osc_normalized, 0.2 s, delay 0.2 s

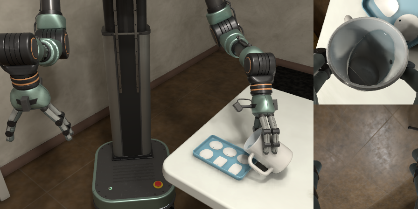R 544 -237 155, 0 0 -100, 0 100 0, 126, tips 0 -75 146, 12 74 147, -12 74 147. L 566 373 80, 56 -1 -83, -82 11 -56, 72, tips 0 46 145, 12 -43 147, -12 -43 146. Camera 1181 -3 632, -84 9 -53, 11 99 0

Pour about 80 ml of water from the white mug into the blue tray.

[0.000, -0.003, -0.001, 0.000, 0.000, 0.000, -1.00, 0.000, 0.000, 0.000, 0.000, 0.000, 0.000, 0.000, 0.000, 0.000, -0.006, -0.013, -0.003, 0.049, -0.026, -0.001, 0.09, 0.000, 0.000, 0.000, 0.000, 0.000, 0.000, 0.000, 0.000, 0.000]
